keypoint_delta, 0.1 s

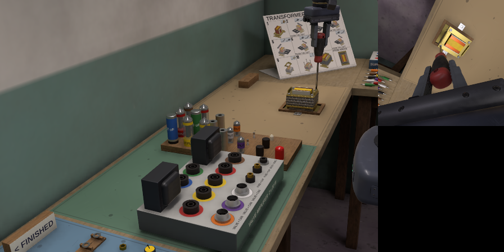R 427 295 1440, -2 100 3, -94 -1 -35, 33. Base. Camera 1329, -2 37 93, 100 7 0

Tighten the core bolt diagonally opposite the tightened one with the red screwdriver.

R500499500491500498509500503 B500500500
